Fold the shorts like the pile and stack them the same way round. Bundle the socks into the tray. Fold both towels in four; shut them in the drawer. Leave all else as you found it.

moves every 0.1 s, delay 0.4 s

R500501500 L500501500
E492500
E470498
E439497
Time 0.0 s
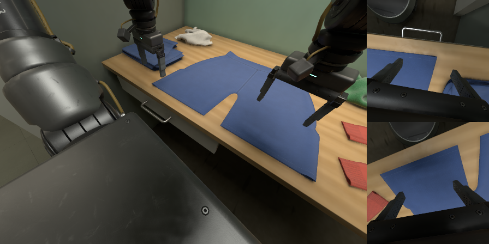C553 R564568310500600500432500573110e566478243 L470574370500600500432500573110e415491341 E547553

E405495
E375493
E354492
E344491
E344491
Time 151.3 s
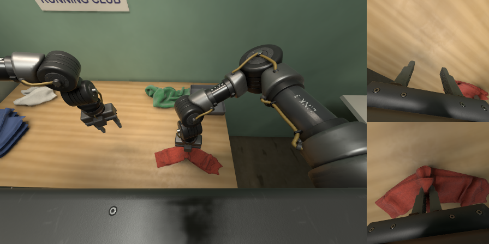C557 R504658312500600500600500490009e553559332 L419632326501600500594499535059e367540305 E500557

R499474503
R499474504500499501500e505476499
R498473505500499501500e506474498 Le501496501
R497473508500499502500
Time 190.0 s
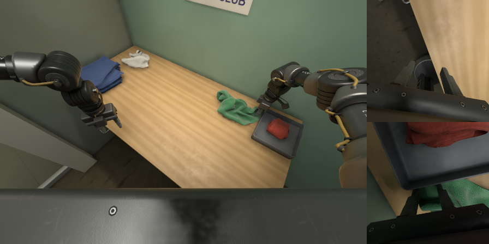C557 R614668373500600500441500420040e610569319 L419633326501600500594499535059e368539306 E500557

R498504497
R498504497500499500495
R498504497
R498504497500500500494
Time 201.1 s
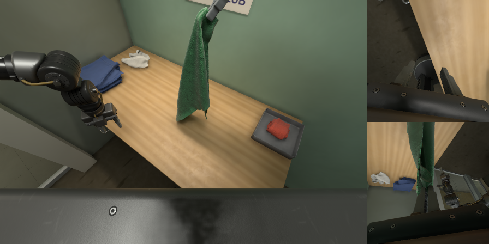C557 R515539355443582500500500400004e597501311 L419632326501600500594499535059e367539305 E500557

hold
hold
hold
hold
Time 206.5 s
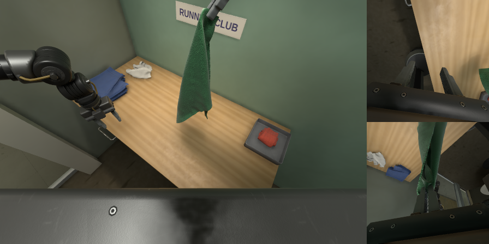C557 R515538354445583499528518406004e596496308 L417633334515599497586489550059e363542300 E500557

R500499498509487498500 L499502510498493494500
R500499498508487499500 L500502509499493494500
R500499498508487499500 L500502508499493494500
R500499498508487499500 L500502508499492494500
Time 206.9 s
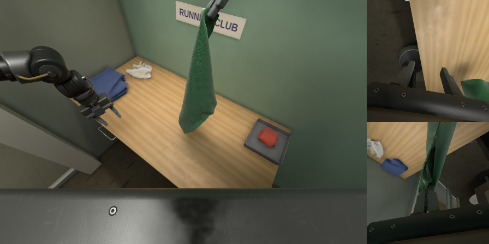C557 R515537354446584499545528415004e595494307 L416633338523597497579483559059e361544299 E500557

R500498498508488499500 L501502508499492494500
R500498498508487499500 L501503507499493494500
R500499499509487499500 L503503506498493493500
R500500499509487499500 L503503506498493494500
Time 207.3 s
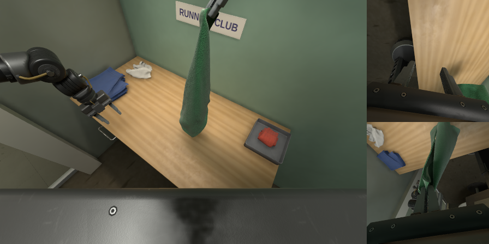C557 R515536353448585499560536428004e594492305 L416634342532595498571478567059e359546297 E500557

R500499498508487499500 L503503505498493494500
R500499498508487500500 L504503505497493493500
R500499498508487500500 L505503505496493492500
R501499498508487500500e502495494 L505504504495494493500
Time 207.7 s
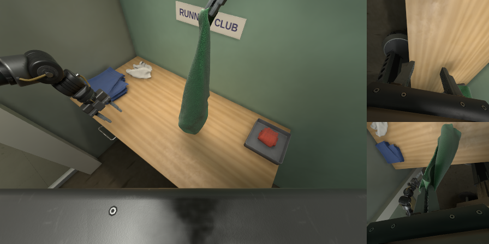C557 R515535353449586500572542445004e593490304 L417635345540592499561474575059e358549296 E500557

R501499498508487500500 L505503504495495493500
R501499498508487501500 L506504503495494492500
R500499498508487501500 L506504503496494492500
R500499498508487501500 L506505502495494493500
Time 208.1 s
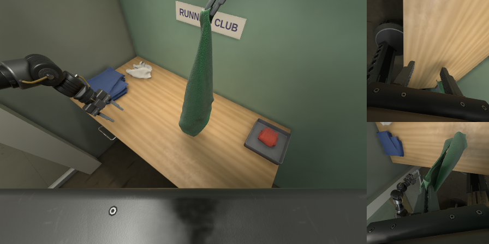C557 R515535352450587501581547464004e593488302 L419636347549587498552473581059e358552296 E500557

R500499498508487500500 L506505502495494493500
R500499498508487500500 L506505502495494492500
R500498498508486501500 L506505502496494492500
R500498498508486501500 L506505502495494493500
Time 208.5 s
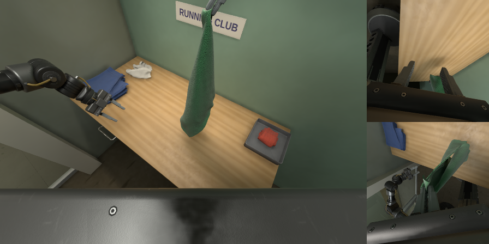C557 R515534351449586501585551485004e594487300 L421637348558581497542474587059e358555296 E500557

R501499498508487500500 L507505502495494493500
R500500498508487500500 L508504502496494492500
R500500499508487501500 L508506501495494492500
R500500499508487501500 L507505501495494492500
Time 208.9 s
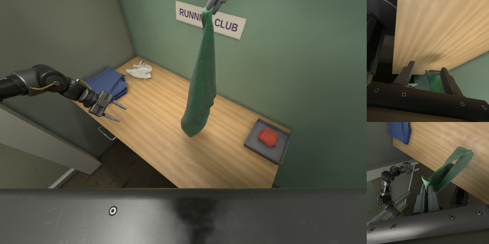C557 R515533351448586501585552506004e595486299 L423639349566575496532476592059e358560296 E500557

R500499499508487500500 L507505502495494493500
R501500499507487500500 L507505501495494493500
R500500499508487501500 L508504501496494492500
R500500499508487501500 L507505501496495492500
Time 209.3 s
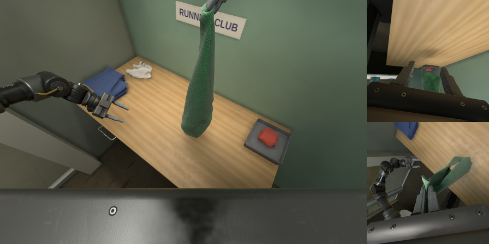C557 R515533350447585501582550527004e595485298 L427641350574567497522480596059e359564295 E500557

R500500499508487501500 L507504501496496492500
R500500500508487501500 L508504501497497492500
R501501500509487501500 L508504501497498491500
R501501500509487501500e501497495 L508504501497498491500
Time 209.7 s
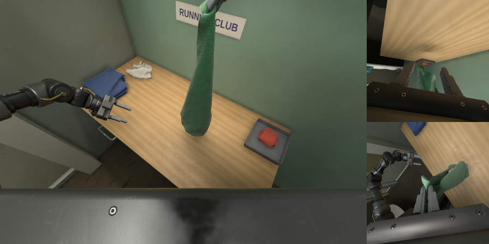C557 R515533350447585501575547547004e596485297 L429642350581559499512485598059e359569294 E500557

R501501499508487501500 L508504501498498491500e503510500
R500501499508487501500 L508504500498498491500e503510500
R500500500509488501500 L508504500498499491500e505513500
R500501500509487501500 L508504499497499491500
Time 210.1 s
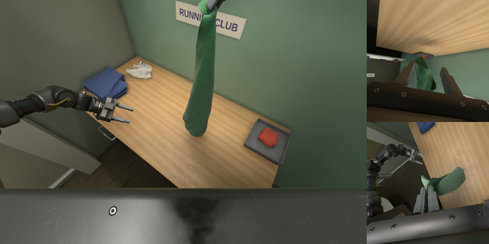C557 R515533350446584501564541565004e596484296 L432643351588548500507488599059e360575294 E500557

R500500500509487501500 L509504500497498491500
R500501500508487501500 L509504500497498491500
R500501500509488501500 L509504500498498491500
R500501499509488501500 L509503499498498492500
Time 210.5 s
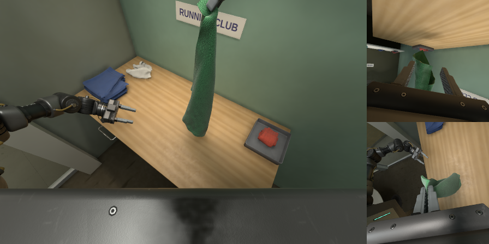C557 R515532350445583501551533579004e597483295 L436645351593537500504491600059e362580294 E500557

R500500499509487502500 L510503499498498492500
R501500499508487501500 L510503499498499491500
R501501500508487501500 L510504499497499491500
R500501500508488501500 L509504499497498491500
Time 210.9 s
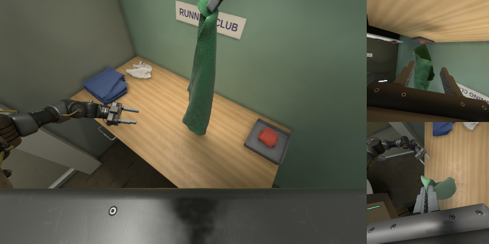C557 R515533350443582502536523591004e597483294 L439646351597526501500495600059e364586293 E500557

R500501500507490501500 L507503499498498493500
R500500499505492501500 L506503498499499495500
L503501499499500497500
R500500500501498500500 L501501500
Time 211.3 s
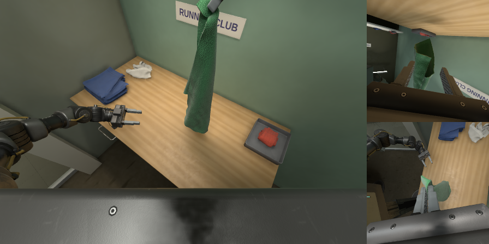C557 R515533350442581501519513597004e598483294 L443647351599514502498498600059e367593292 E500557

hold
R500501500
hold
hold
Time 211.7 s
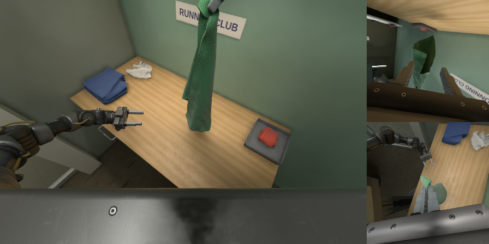C557 R515532350441581500512508599004e598483294 L445647351600509503497500600059e369596291 E500557

hold
hold
hold
hold
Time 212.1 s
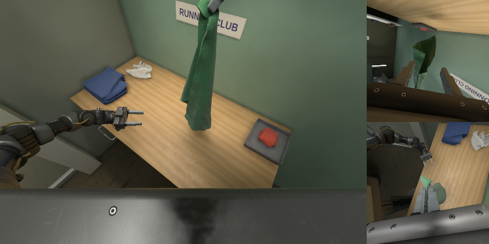C557 R515532350441581500511508599004e598483294 L445647350600509503497500600059e369596291 E500557

hold
hold
hold
hold
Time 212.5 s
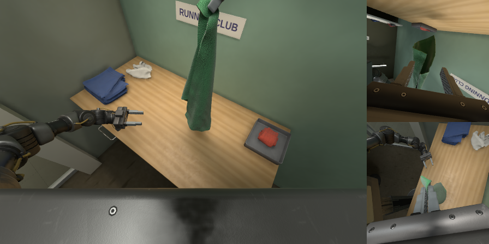C557 R515532350441581500512508599004e598483294 L445647350600509503497500600059e369596291 E500557

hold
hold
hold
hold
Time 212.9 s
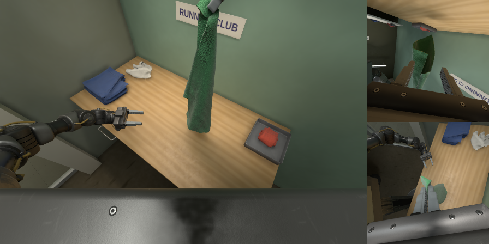C557 R515532350441581500512508599004e598483294 L445647350600509503497500600059e369596291 E500557

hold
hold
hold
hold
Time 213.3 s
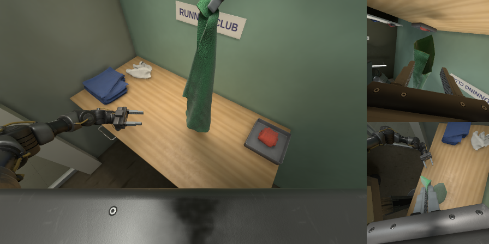C557 R515532350441581500512508599004e598483294 L445647350600509503497500600059e369596291 E500557

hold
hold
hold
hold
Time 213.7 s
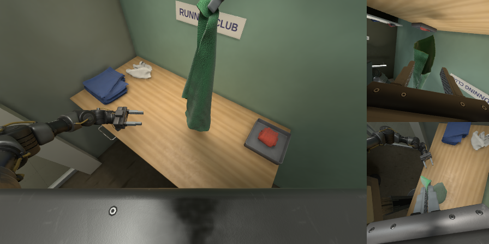C557 R515532350441581500512508599004e598483294 L445647350600509503497500600059e369596291 E500557

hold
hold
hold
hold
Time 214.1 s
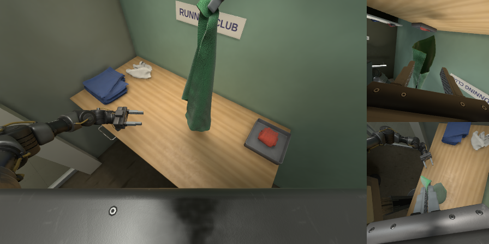C557 R515532350441581500512508599004e598483294 L445647350600509503497500600059e369596291 E500557

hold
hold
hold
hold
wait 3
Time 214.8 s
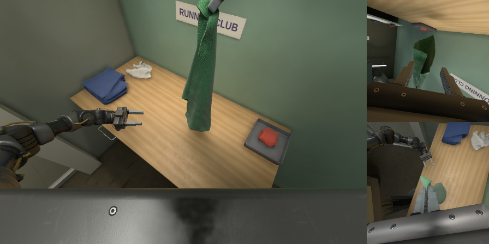C557 R515532350441581500512508599004e598483294 L445647350600509503497500600059e369596291 E500557

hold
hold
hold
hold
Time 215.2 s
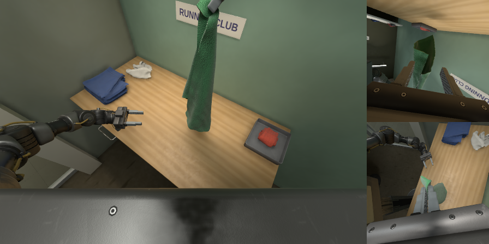C557 R515532350441581500512508599004e598483294 L445647350600509503497500600059e369596291 E500557

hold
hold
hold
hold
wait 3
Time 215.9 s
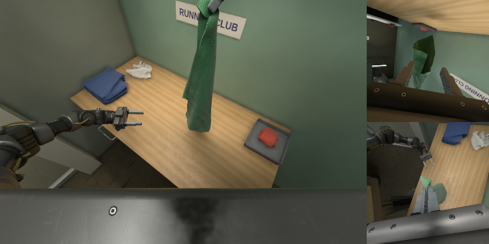C557 R515532350441581500512508599004e598483294 L445647350600509503497500600059e369596291 E500557

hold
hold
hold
R500500499501498500500
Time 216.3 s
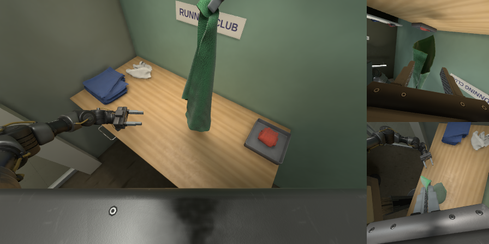C557 R515532350441581500512508599004e598483294 L445647350600509503497500600059e369596291 E500557

R500499499502495500500
R500499499504492500500
R500500498504491499500
R499501498504490499500
R499501498504489499500
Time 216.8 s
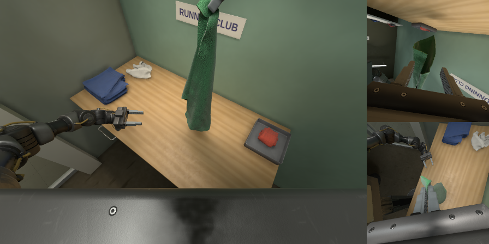C557 R515532350441581500509507599004e598483294 L445647350600509503497500600059e369596291 E500557

R499501499504489499500
R500501499505490499500
R499501498505490500500
R499501498504490500500
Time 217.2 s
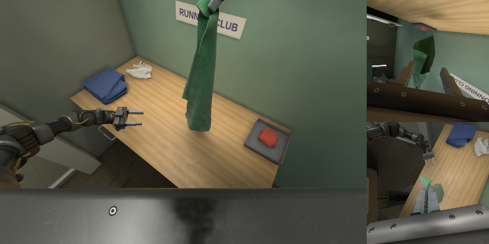C557 R514532349443582496495501600004e596482294 L445647350600509503497500600059e369596291 E500557

R500501498504489499500
R500501498504489499500
R499500499505490499500
R499500498504490499500
